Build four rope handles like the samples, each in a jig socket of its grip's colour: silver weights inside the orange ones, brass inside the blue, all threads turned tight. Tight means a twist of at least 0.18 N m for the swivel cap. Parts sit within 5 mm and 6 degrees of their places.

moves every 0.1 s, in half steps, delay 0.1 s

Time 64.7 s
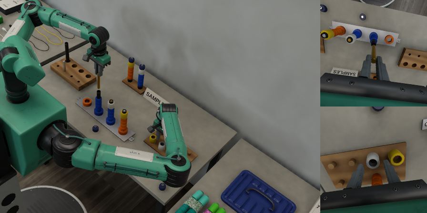C545 R545856545501600501424499565046e547784452 L461802595500600500424500565012e380754639

R499524496500500502500 L495516497
R499530498 L495520497
R496530499 L496518499
R498522500e501500511 L498520500
R498512500500500500482e501498511 L498522500
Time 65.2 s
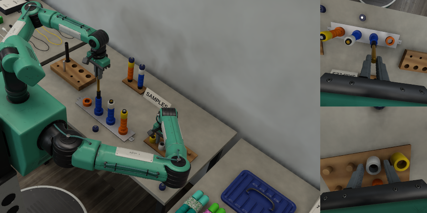C545 R545864544499600501424499565046e547786452 L461807594500600499424500565012e380757639

Re501502504 L496528499e501510502
L496536499
L498548500
L498558500
R498498501500500498494 L498558500
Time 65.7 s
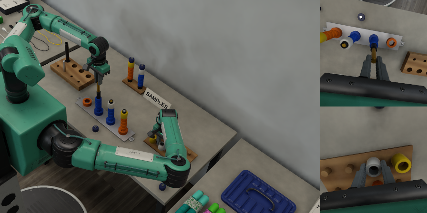C545 R545864544499600501424499565033e547786452 L461818594500600499424500565012e381762640

R498494500 L496552499
R496484499 L496540499
R498470500 L496526499
R498448500 L496514499
R496430501 L498506500500500498521
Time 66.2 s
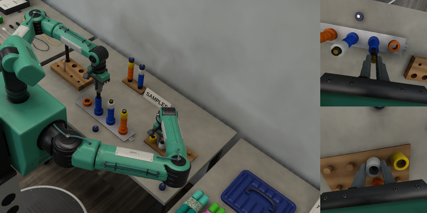C545 R545859544500600501424499565033e547784451 L461828594500600499424500565012e381768641

R486418505
R477416511500498500500
R467420519500496500500e503470521 Le500502500
R454426526500494500500e503468532 L498494501
R444434534498494500500 L496480501e500488498
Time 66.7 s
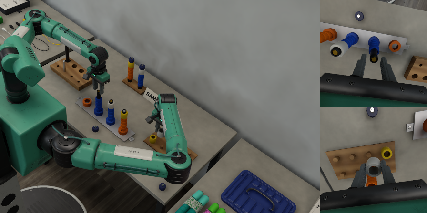C545 R539839548500600502422499563033e548777454 L461828594500600499424501565033e381768641

R438444536498492500500 L495460503e499478498
R435450540500492500500 L491442510e488468499
R432458541500492500500 L482438524
R428462542500492502500 L464446553
R425468543500490500500 L450464578
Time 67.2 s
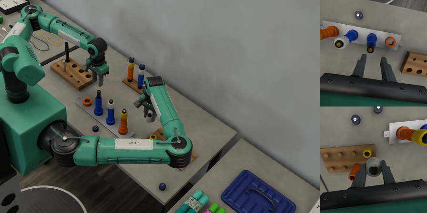C545 R522827558500600501418500558033e548771468 L458816600501600500424501565033e374762642

R423472545500490500500 L440482592
R423474545500492500500 L439492596
R425478545500492500500 L440502594e420512507
R425482545500492500500 L442506593e427510503
R423486545500492500500 L442510595e428514501
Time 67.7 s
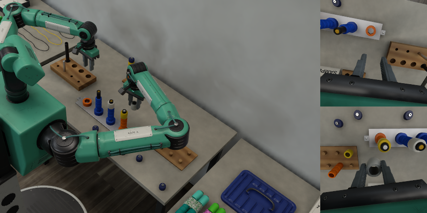C545 R503821570500600500414500551033e545767486 L443814624501600499424501565033e352764645

R423488545500492500500 L442514595
R423490545500490500500 L442516593
R423492545501490502500 L442516595
R424494543501492502500 L442516593
R424496543500492500500e463490575 L443516591501500502500e456512493
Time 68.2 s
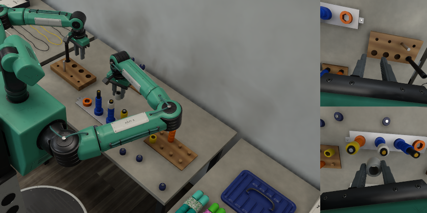C545 R483819582500600500410500544033e538766506 L428819649501600499424501565033e335770644

R424498543500492500500 L443518591e463508493
R425500543500492500500 L442518593e468512494
R430504541502494500500 L445518591e474516496
R440506535502496500500 L445518591e477510494
R457506522500496500500 L446518588e488508497
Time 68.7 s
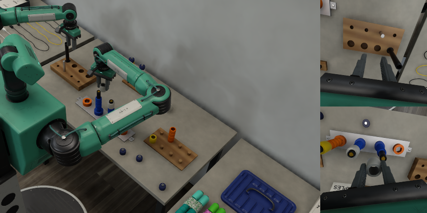C545 R464820593500600500408500539033e527764524 L413824674500600499424501565033e326772642

R475502510 L452514579e494506499
L465508557e498504500
R499498498 L477504534e500504500
L490500514e502506500
hold
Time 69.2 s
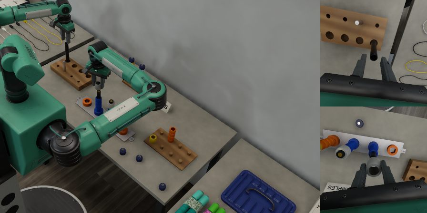C545 R461820595500600500407501537033e525764527 L404827688500600499424501565033e324774641

hold
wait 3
R503500495 L503496495
L506496493
L503496495
hold
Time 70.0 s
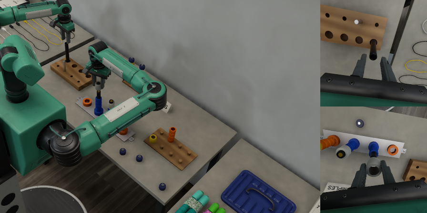C545 R461820595500600500407501537033e525764526 L405827687500600499424500565033e324774641

hold
R499506496 L500514498
R501514496501502502500 L500530500
R500520498501508502500 L500542500
R500520498501514502500 L500540498
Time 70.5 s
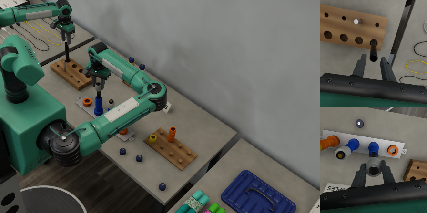C545 R461822595500600500408500538033e526766526 L405831688500600499424500565033e324776641

R499520498500518500500 L501530496
R501522496500520500500 L499518496500500498481
R499530496500520500500 L500506498
R499538498500520500500
R500538498500516500500
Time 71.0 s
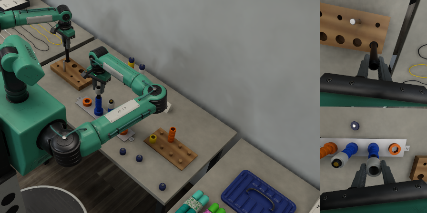C545 R461830594499600500415499553033e526770527 L405837688501600499424501565020e324778641

R502532499500512500500
R500520498502510500500 L499498496502500500493
R499508498502510500513 L499496496502500500504
R499502496500508500500 L499488498
L500474498
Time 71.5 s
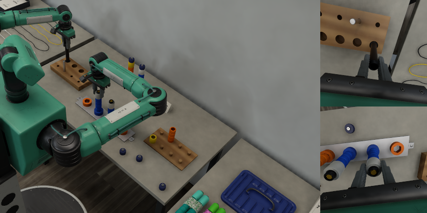C545 R461836595499600501422499562046e526772527 L405837688500600500424500565019e324777641

R500498498500500500500 L500450498
R500494498 L501432496e510476502
R501482496 L505426487e506470499
R501466496 L513432474
R503452497 L522448452
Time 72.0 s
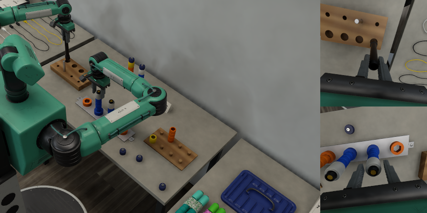C545 R461834595499600500422499562046e526771527 L405823686500600500424500565019e324772641

R507444496 L531462433
R532458485 L538476423
R558476473 L541486417
R583494463e542496436 L544494414e519492505
R597504458 L542500414
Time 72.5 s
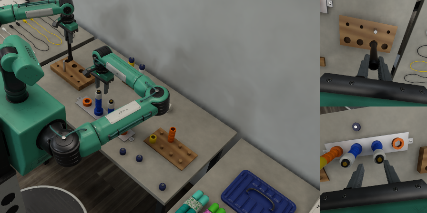C545 R469824591499600500422499562046e532767517 L414817669500600500424500565019e326770642

R601512457500502498500 L539504417
R599516456 L539508417
R601518457 L541510417
R601520457500502500500 L541512415e541496508
R601522457 L541512415e541496508
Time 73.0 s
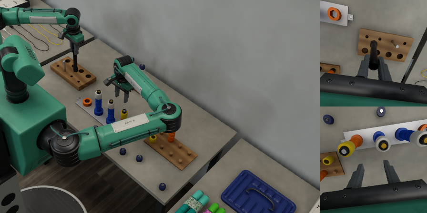C545 R496828581499600501422499563046e542771496 L425819648500600500424500565019e333769643

R599522456 L539512417e546494507
R599522456502502499500 L539514417
R599522458 L539514419
R601524457e510514441 L539516417
R601524457e508508444 L539516419
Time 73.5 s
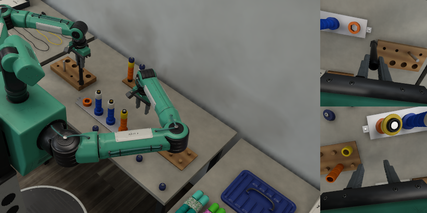C545 R522834571499600502423498564046e547775477 L435823627500600500424500565019e346769645

R599522458500502498500 L535516424
R599520458 L532514430
R596520460 L523508448
R590518462500502500500 L514504468
R567514471 L505502487
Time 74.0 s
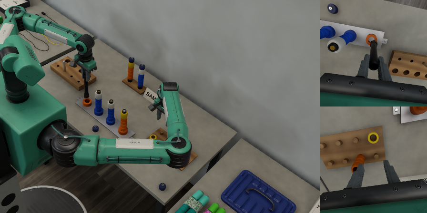C545 R549840560500600502424498565046e548778464 L444826610500600500424500565019e359769645

R544506482 L499500496
R519500490
hold
L498498500
hold
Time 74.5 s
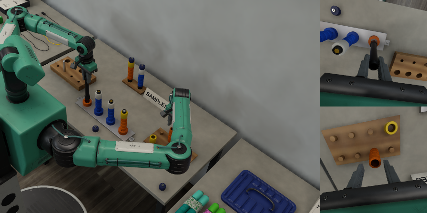C545 R557842557500600502425498566046e548779462 L444827609500600500424500565019e359769645

hold
hold
R496498501 L496498499
R495498503 L496498501
hold
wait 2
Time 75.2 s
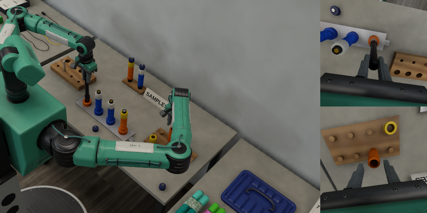C545 R557842557500600502425498566046e548779463 L444827609500600500424500565019e359769645

R498512500498500500500 L496508499
R498528501 L494518499500500498500
R498538501498500500500 L496522499
R498538501 L498520500
R498528500 L498520500
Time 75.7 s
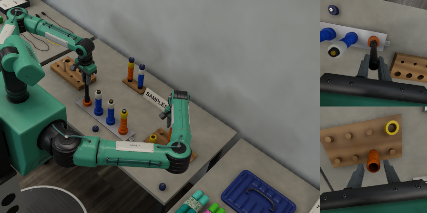C545 R557849558500600501425499566046e548781464 L444831609501600500424500565019e358771645

R498518500500500498481 L498522500
R498506500 L498522500e502504500
Re500496508 L498520500e502502500
L498512500e502504500
L498506500500500500514e500508502
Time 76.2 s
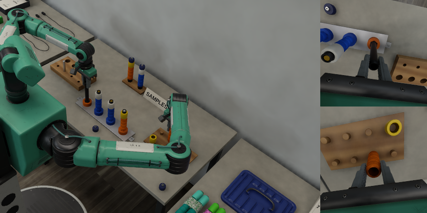C545 R557852558501600501425500566032e548781465 L444836609501600500424501565019e358773645

R498498500500500500494
R498498500
hold
R499496498
R499482498
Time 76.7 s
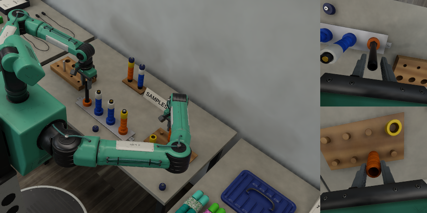C545 R557852558501600501425500566031e548781465 L444837609501600500424501565033e358774646

R498462500 L498496500
R493434502 L496488499
R486410505 L496474499
R466402514500498500500 L496454499
R445408523500496500500 L498438500
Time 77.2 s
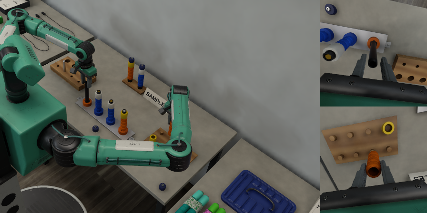C545 R554835559501600501424500565031e548775464 L444832609501600500424501565033e358771645

R426424533498494500500 L498438500
R417438537498492500500e495466546 L495446503
R409448542500492500500 L486464517
R407454543500492502500 L473480533e465492500
R401460544500490502500 L460498552e449502500
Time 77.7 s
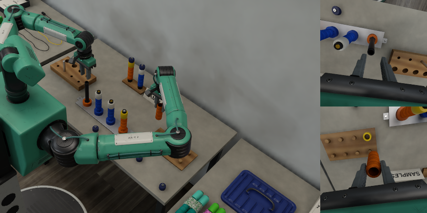C545 R532819569501600501420500560031e547767476 L441820613501600500424501565033e354767645

R401464544500490500500 L452510562e438512499
R400468545500490500500 L448522568e435520498
R402472546500492500500 L450524568
R400476545500492500500 L450528570
R401478544500490500500 L450528568
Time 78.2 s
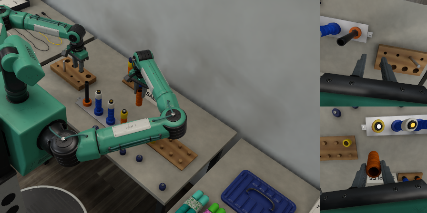C545 R507811581501600500416501554031e542762494 L429825630501600499424501565033e337771644

R399480543501490502500 L449530566
R401482544501492502500 L451528566
R401484544500492500500e458482580 L451528566e458512488
R401486544500490500500e451480581 L453528565e461508490
R401488544500490500500 L453528567
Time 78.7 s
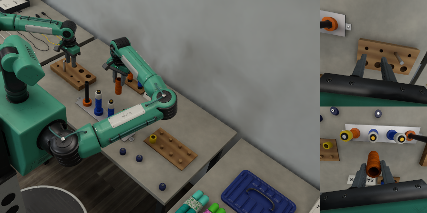C545 R480807593501600500411501546031e532757515 L416834648501600499424501565033e323775641

R401490544502492500500 L451528564
R401492544502492500500 L455524559
R401494544502490500500 L460520554
R403498542500492500500 L472512540
R410502540500494500500 L482506524
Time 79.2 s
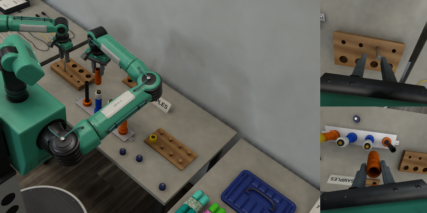C545 R454806605501600500408501539031e516756534 L405840663501600499424501565033e315778638

R431504530 L491500510
R456506518501498502500
R480504505
L503496495500500502500
L501498496
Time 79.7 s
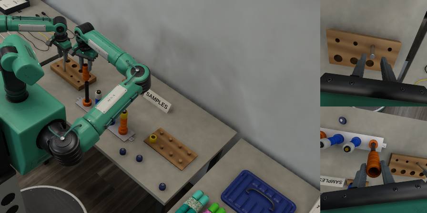C545 R444807610500600500407500538031e508757541 L404841665500600499424501565033e315778638

hold
hold
hold
R503498495 L501496496
L503496495
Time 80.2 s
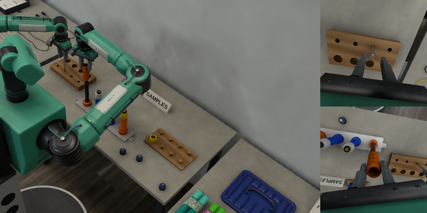C545 R444807610500600500407500538031e508757541 L404841665500600499424501565033e315778638

hold
hold
hold
R500508498
R500518498500500498500e497504503
R499524498500506498500
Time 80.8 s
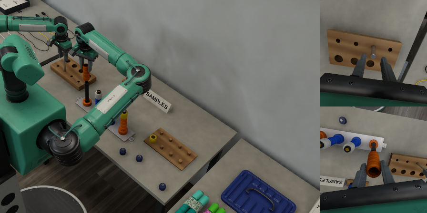C545 R444809610500600500407500538031e508757541 L404841664500600499424501565033e315778638

R499520496500514500500
R499520496502520500500
R501522496502520500500
R501530496500520500500 L500496498
R500538498500518500500
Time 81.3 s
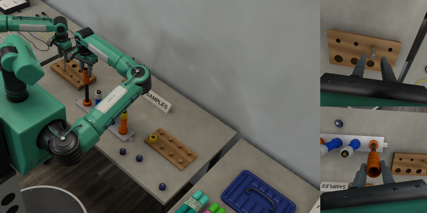C545 R444815610501600501413501550031e509759541 L404841664500600499424501565033e315778638

R499552498500512500500
R499562498500508500500 L500500498
R501574496 L502508499
R501580496502504500500 L503516497
R500576498502504500500 L503520497
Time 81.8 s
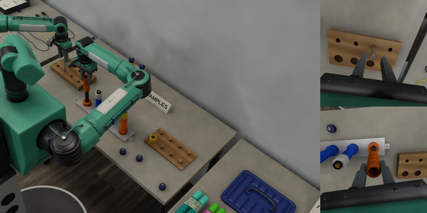C545 R444831610501600500418501557031e509768543 L405842665500600499424501565033e316779639

R499566498500506500500 L501522496
R499548498 L500516498
R499532496500504500500 L500510498502500500475
R501518496500504500500
R501508496500504500515
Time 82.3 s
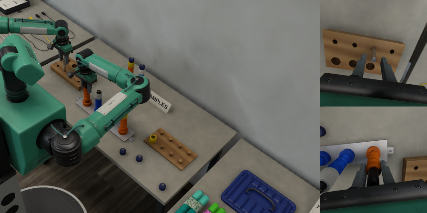C545 R444845610501600500421501561031e509775544 L405846665500600500424500565023e316780639

R500502498
hold
L499498498500500500496
hold
hold
R500494498
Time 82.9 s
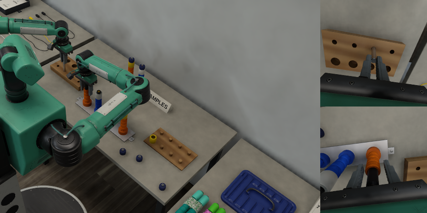C545 R444846610501600500421501562046e509775544 L405846665500600500424500565012e316780639

R500480498 L501496496
R501460496e498476500 L501492496
R501430496e499456496 L500484498e504490501
R501406496e502450490 L499472498
R506402491 L499454498
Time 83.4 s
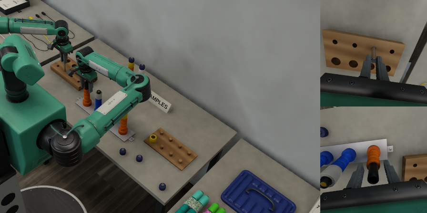C545 R444836610501600500421501562046e509767543 L405845665500600500424500565012e316779639

R518416484500502500500 L501442496
R549440469 L506438491
R575464453 L510440484
R593490440 L520440468
R596504437 L530438454
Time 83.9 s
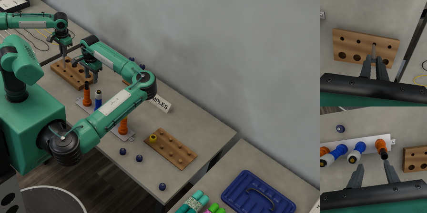C545 R456820603501600500422501563046e520761531 L406831663500600500424500565012e317775639

R598516436500502500500e567510420 L536440445e529474509
R596524437e561514418 L539444442
R595528439e558518413 L542448438
R593532439e552522414 L542452436
R593536439500502500500 L545454435
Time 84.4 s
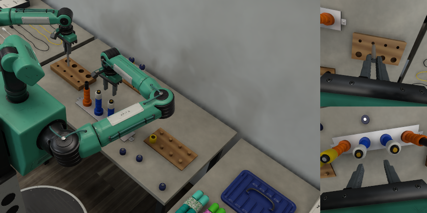C545 R481825587501600501422500563046e537765508 L416817649500600500424500565012e325769641

R591538440 L545456433
R590540442 L546460431
R590544442 L546462431
R589546441500502498500e524524419 L546466431e554472505
R589548441e520522420 L548468429e561468503
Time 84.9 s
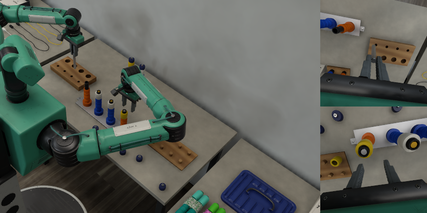C545 R505836572500600501423500564046e546772486 L428806632500600500424500565012e338763643

R586550445e514524425 L549474428
R586554445e509526430 L549480428
R583558448500502500500 L545488433500500498500e562484499
R576556451 L540492440
R554540464e503524464 L527496455
